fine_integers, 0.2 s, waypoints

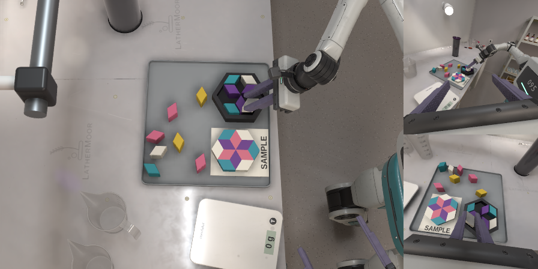R 460 -300 993, 55 -6 -83, -11 -99 0, 25. L 345 96 1184, 23 -91 -36, -88 -35 33, 128. Camera 635 259 2414, -3 -32 -95, -100 8 0
46046,-30009,99297,29713,-1565,8995,2532,34518,9606,118443,18287,-9532,9479,12800

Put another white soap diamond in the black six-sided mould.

46011,-29913,97797,29696,-1559,9007,1948,34518,9603,118451,18285,-9528,9471,12800
